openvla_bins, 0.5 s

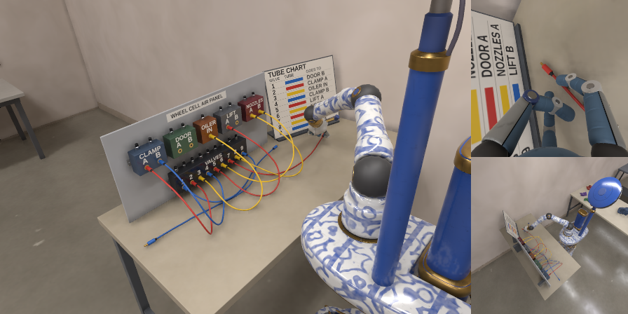R 430 -125 1628, 39 24 89, -26 95 -14, 31, tips 0 28 102, 18 11 146, -19 10 146. Base. Camera 814, -9 -85 -51

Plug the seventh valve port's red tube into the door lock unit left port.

129 128 129 128 128 128 55 128 128 128 128 128 128 128 128 128 128 128 128
